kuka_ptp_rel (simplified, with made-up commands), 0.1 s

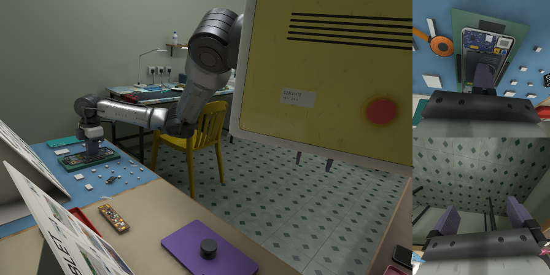R joints 81 18 -116 99 -104 64 -94, 448 -35 908, 0 0 -100, 0 -100 0, 94. L joints 38 24 103 87 -43 -97 -134, 132 721 884, 0 0 -100, -36 -93 0, 0. Torso joints 445. Base. Camera -499 28 1310, 87 34 -37, 40 -91 9

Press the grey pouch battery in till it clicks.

L: PTP_REL {A1 0.24, A2 0.01, A3 0.51, A4 -0.32, A5 -0.29, A6 0.65, A7 -0.19}
